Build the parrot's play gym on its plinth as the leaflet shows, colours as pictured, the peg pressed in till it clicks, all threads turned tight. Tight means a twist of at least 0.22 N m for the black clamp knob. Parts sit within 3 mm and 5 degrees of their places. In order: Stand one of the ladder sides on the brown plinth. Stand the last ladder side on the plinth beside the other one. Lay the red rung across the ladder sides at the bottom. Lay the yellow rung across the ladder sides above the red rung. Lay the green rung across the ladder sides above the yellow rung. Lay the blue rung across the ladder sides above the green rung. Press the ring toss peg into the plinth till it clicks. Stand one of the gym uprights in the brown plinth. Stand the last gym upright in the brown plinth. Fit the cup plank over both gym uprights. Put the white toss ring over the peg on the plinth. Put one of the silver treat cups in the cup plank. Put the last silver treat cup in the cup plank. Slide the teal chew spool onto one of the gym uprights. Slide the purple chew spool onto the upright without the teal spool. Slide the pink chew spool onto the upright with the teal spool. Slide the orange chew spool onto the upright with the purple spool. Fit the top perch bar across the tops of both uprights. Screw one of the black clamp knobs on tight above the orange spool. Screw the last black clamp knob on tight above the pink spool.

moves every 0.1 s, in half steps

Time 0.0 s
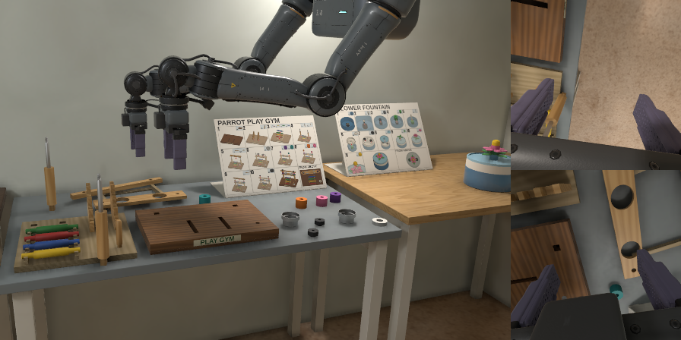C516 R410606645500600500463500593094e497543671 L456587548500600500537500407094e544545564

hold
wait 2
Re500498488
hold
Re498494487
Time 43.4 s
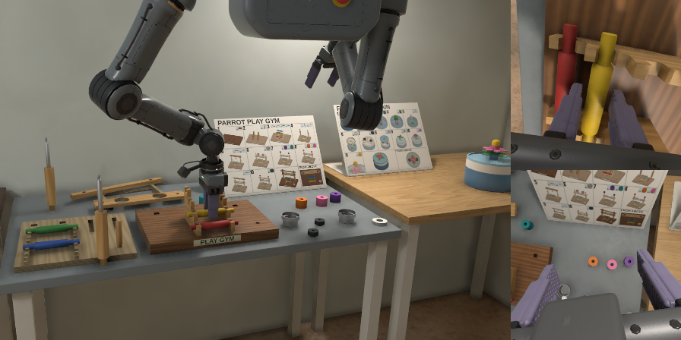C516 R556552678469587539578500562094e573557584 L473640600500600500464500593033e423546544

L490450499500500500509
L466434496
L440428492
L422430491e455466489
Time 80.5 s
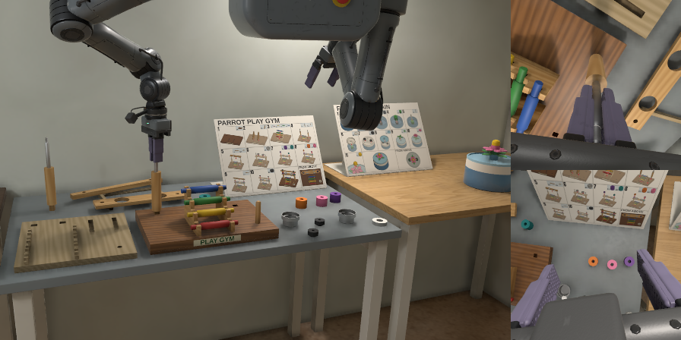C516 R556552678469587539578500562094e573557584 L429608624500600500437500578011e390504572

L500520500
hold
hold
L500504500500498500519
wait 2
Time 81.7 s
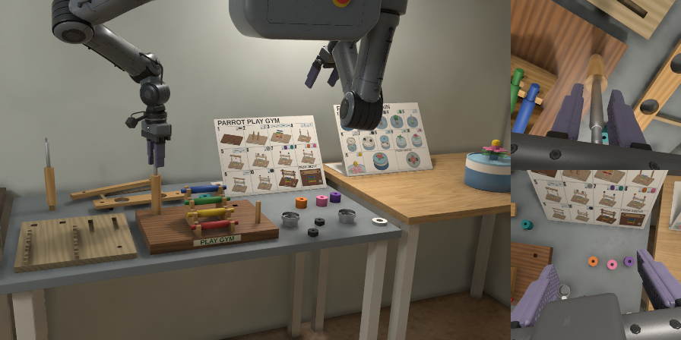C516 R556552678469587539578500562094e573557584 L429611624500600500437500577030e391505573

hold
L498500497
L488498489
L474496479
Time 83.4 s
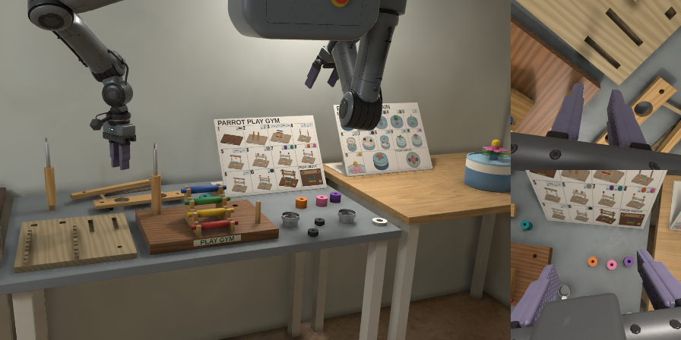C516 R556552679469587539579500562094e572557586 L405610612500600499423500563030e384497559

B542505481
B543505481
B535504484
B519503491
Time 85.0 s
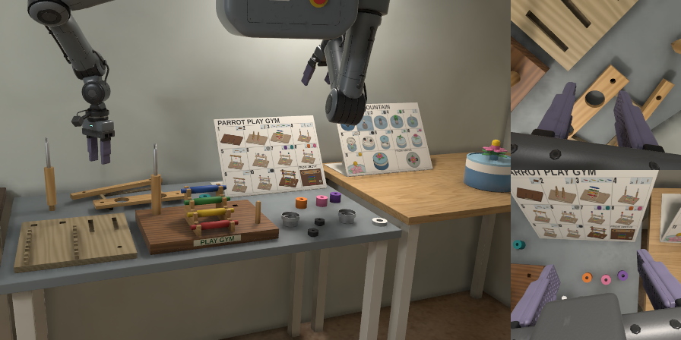C516 R555552696472587541583500557094e565557601 L380613634500600499416500554046e375495579

L398514471500472500500
L399514473501472502500
L398514471501474502500
L399514473500474500500
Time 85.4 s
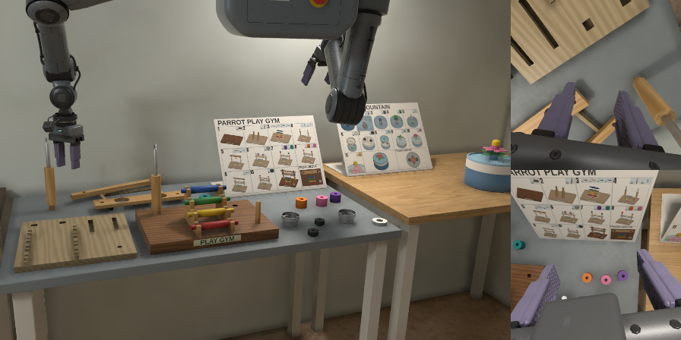C516 R555552696472587541583500556094e565557601 L357616628500600499407500536046e375495577

L399514473500474500500
L405514476501476502500e507518529
L425510480501480502500
L449504488501486502500
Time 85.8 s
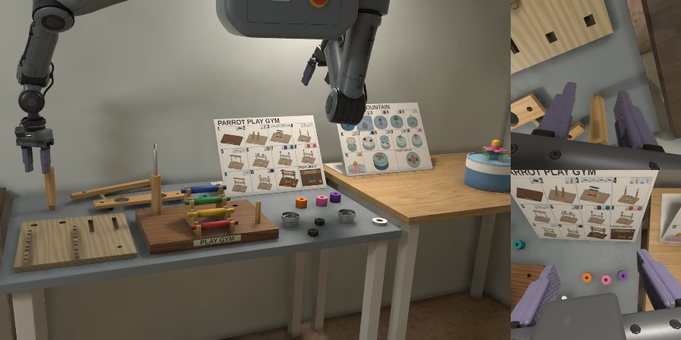C516 R555552696472587541583500556094e565557601 L339619623500600500402500520046e376499583

L476504492
hold
hold
L500500500
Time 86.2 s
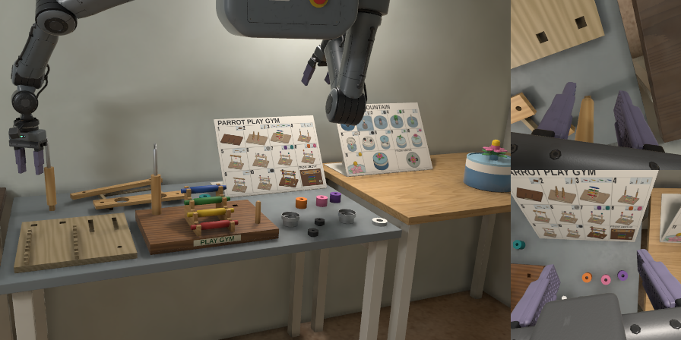C516 R555552696472587541583500556094e565557601 L334619622500600500401500515046e377501584

L499498503
L501494516
L506486534
L512478559500498500500
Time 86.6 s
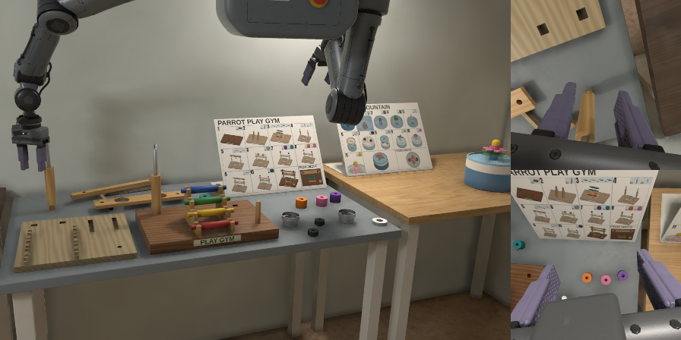C516 R555552696472587541583500556094e565557601 L335617627500600500401500515046e377500586

L514472577
L515478574
L510488560
L506498546
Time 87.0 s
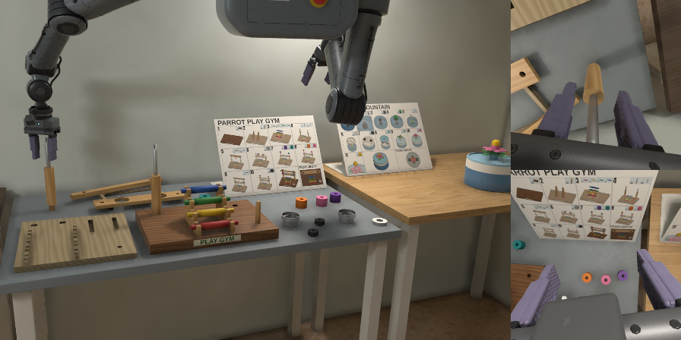C516 R555552696472587541583500556094e565557601 L338613642500600500401500515046e380501596

L505500537
L504500521
hold
hold
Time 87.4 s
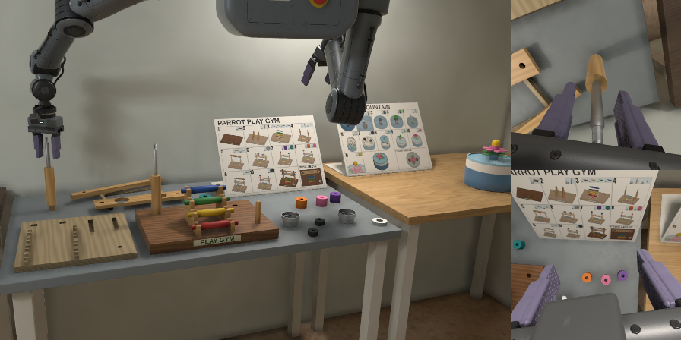C516 R555552696472587541583500556094e565557601 L338613646500600500401500515046e382503601

L500500500500500500460
L500500500500500500460
L500500500500500500460
hold
hold
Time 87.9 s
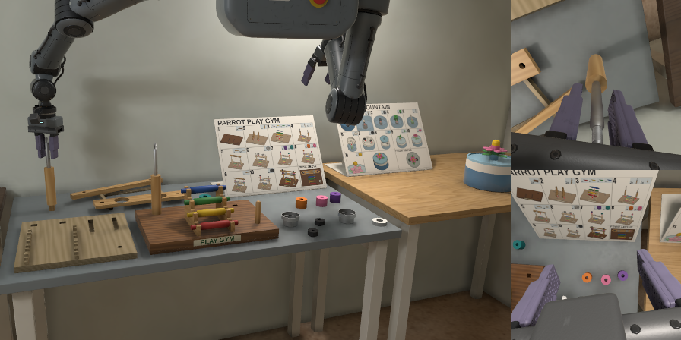C516 R555552696472587541583500556094e565557601 L338613646500600500401500515025e382503601

L500500500500500500468
hold
hold
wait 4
L500482500
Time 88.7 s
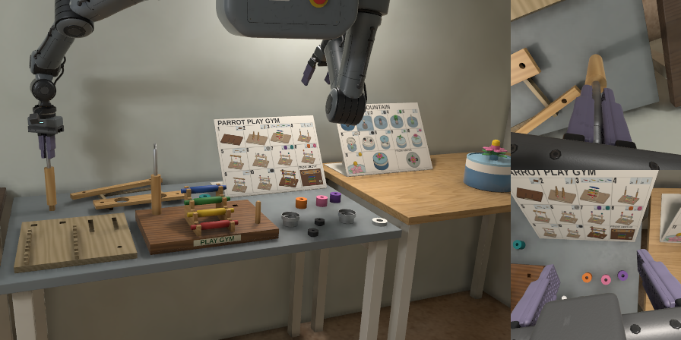C516 R555552696472587541583500556094e565557601 L338613646500600500401500515011e382503601

L504464499500502500500
L532460501500510500500
L566466502499518498500
L591474500499522498500
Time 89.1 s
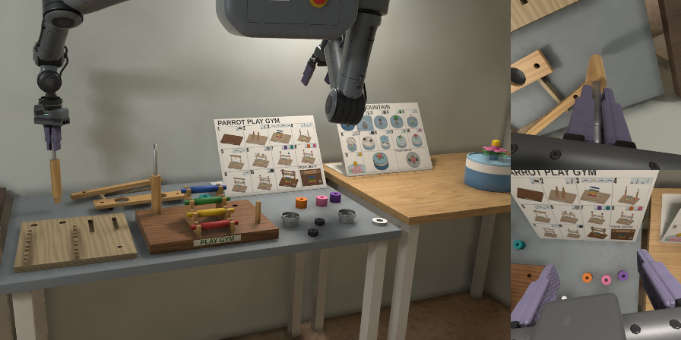C516 R555552696472587541582500557094e565557601 L346606646499600499402499522011e377496592

L599480502502524499500
L604486502502526499500e490482473
L605490503499526498500e495488489
L605490503499526498500e498496497
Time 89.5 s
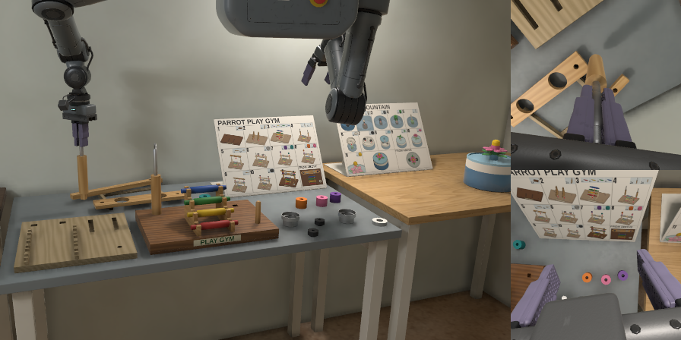C516 R555552696472587541583500556094e565557601 L368602646499600500408499540011e375492585

L604492502499526498500e499500496
L604494502501528497500e502502506
L606496502499528498500
L605498503500528500500
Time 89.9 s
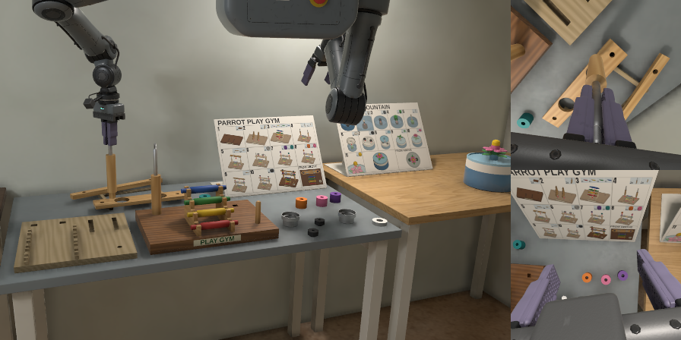C516 R555552696472587541583500556094e565557601 L391601647499600500419500558011e375493586

L605500501499528498500
L605498501499528498500
L605498503500528500500
L604500502500526500500
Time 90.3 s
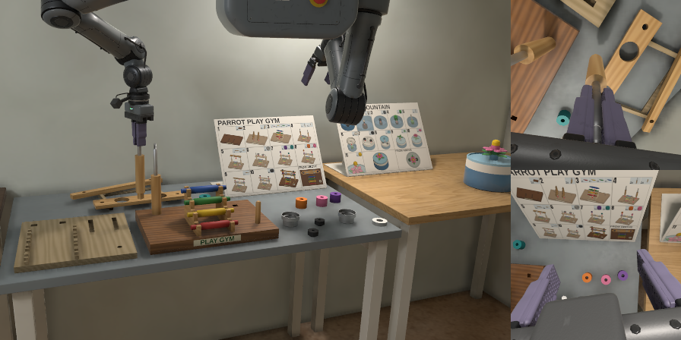C516 R555552696472587541583500556094e565557601 L415601647499600500433500574011e378498593

L604500502499526498500e522524552
L604500502499528498500e528524558
L603498504499528498500e535528561
L604500502499526498500e541530564
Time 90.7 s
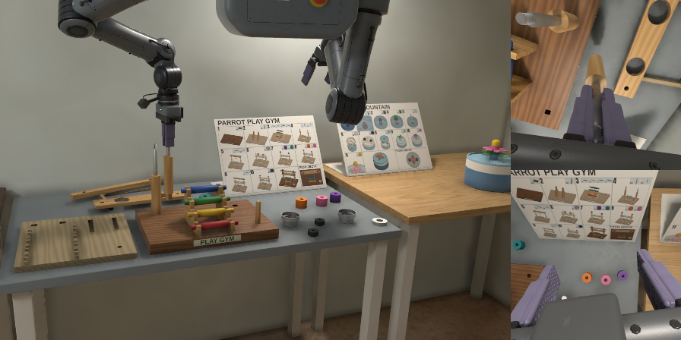C516 R555552696472587541583500556094e565557601 L438601647500600499450501587011e384504606

L605500501502526499500e548520574
L606498502502526499500e555506584
L603498504500526500500e564498592
L604500502499528498500e576494591
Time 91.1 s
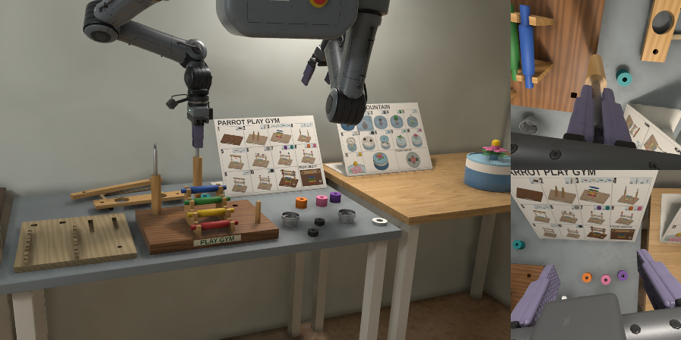C516 R555552696472587541583500556094e565557601 L461601647500600500468500595011e397506624

L604500502499528498500e583490587
L602498503500526500500e591484584
L599498502500524500500e592492569
L572506501500518500500e569506541
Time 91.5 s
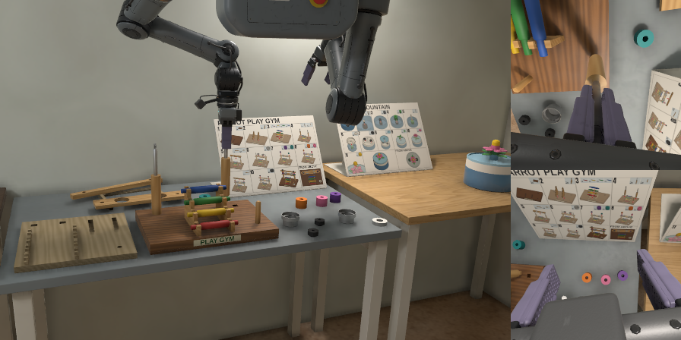C516 R555552696472587541583500556094e565557601 L484601648500600500488500599011e416504642

L545512499499512498500
L519508500
hold
hold
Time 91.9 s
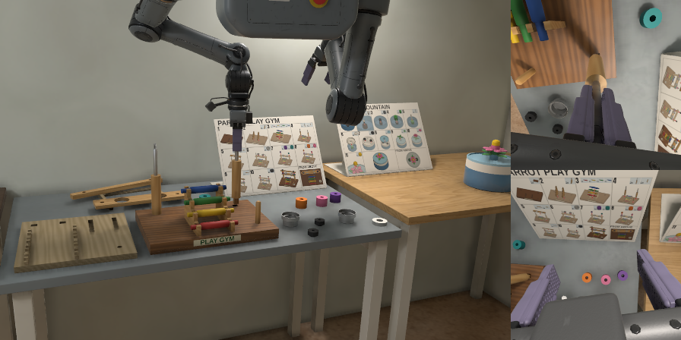C516 R555552696472587541583500556094e565557601 L489603648500600499494501600011e421506644

hold
L500506500501500502500
L500512500504502502500
L501514497
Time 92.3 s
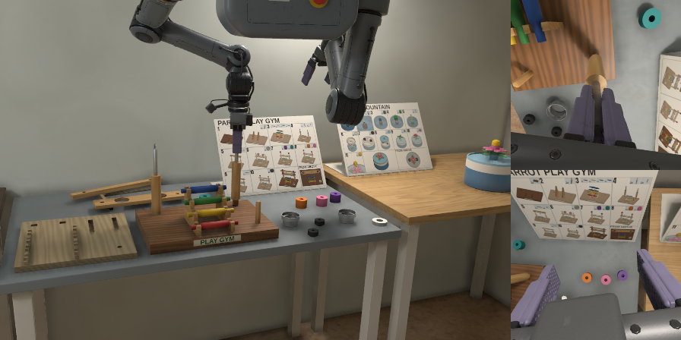C516 R555552696472587541583500556094e565557601 L490604648499600501495499600011e422507644

L500512500
hold
hold
hold
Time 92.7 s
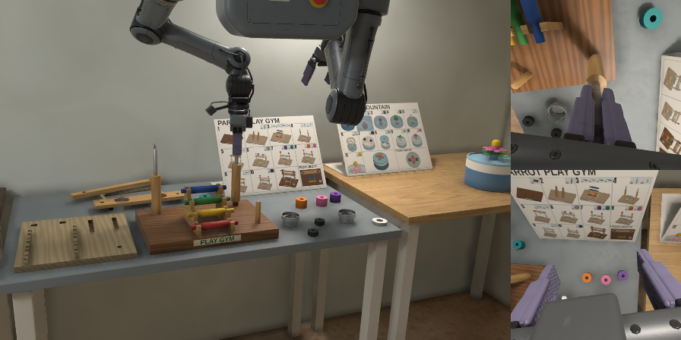C516 R555552696472587541583500556094e565557601 L490606648499600500495500600011e422508644

L498508501
L498518501
L500522500
L500520500501500502500
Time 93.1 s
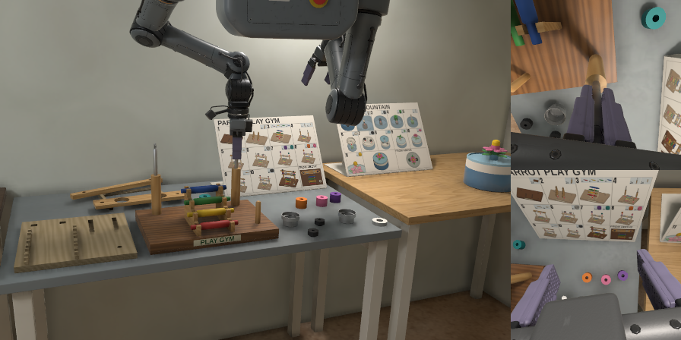C516 R555552696472587541583500556094e565557601 L489610648499600501494499600011e423509643

hold
hold
hold
L500504500501500502519
hold
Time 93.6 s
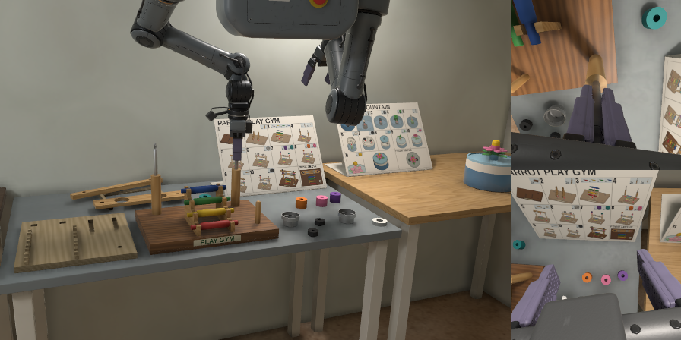C516 R555552696472587541583500556094e565557601 L490610648499600500495500600011e423510643

hold
hold
hold
hold
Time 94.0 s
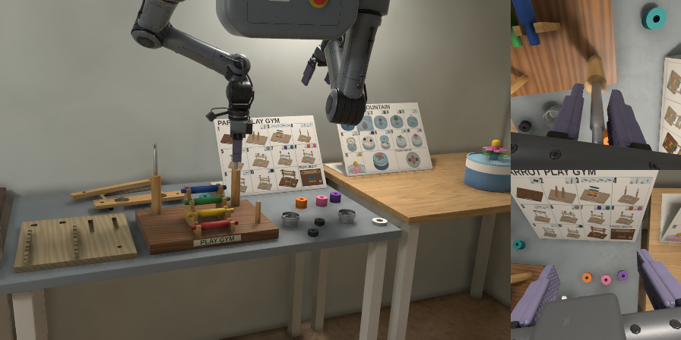C516 R555552696472587541583500556094e565557601 L490611648499600501495499600030e424510643

L490498499
L470496498
L447500499500498500540
L430506503499496498540
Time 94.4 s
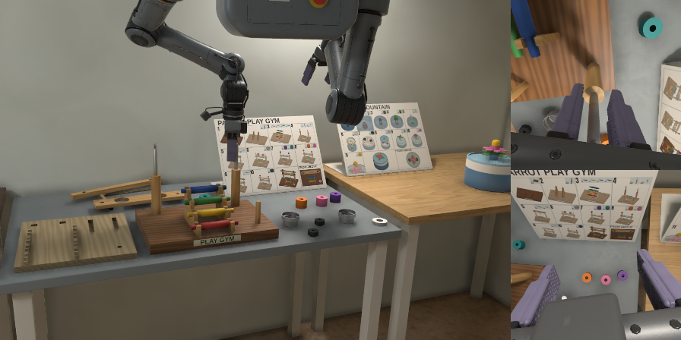C516 R555552696472587541583500557094e565557601 L483610647498600501494499600030e418509640

L417518509499492498540e437484465
L408534517500488500540e441490460
L406542521500486500540e446496457
L405546519500484500540e451496458
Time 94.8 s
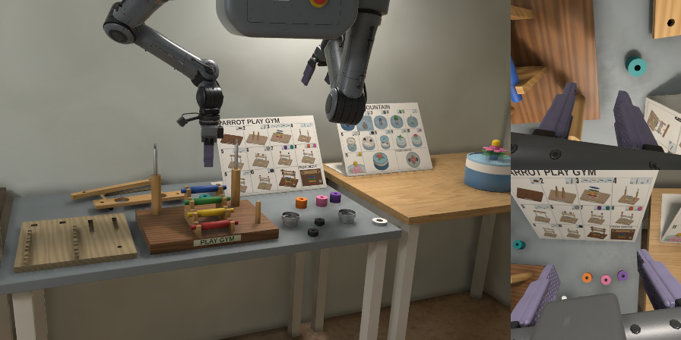C516 R555552696472587541583500557094e565557601 L464617651499600500486500599053e405507632

L404544522502484499529e458496461
L404544522502486499500
L403544520500486500500
L403544520500486500500
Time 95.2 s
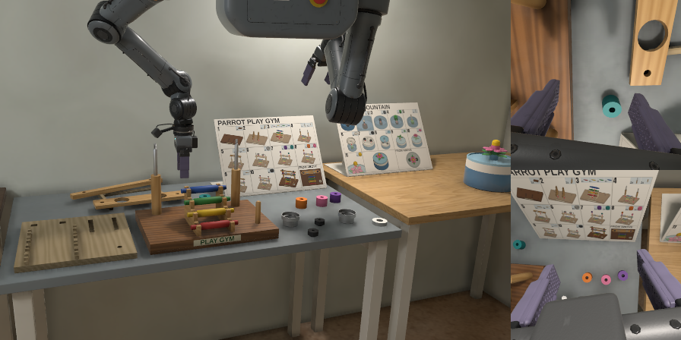C516 R555552696472587541583500556094e565557601 L442627655499600500474500597082e397507624

L404544522502486499500
L404544522500484500500
L406544521500484500500e500510493
L407542522502484499500
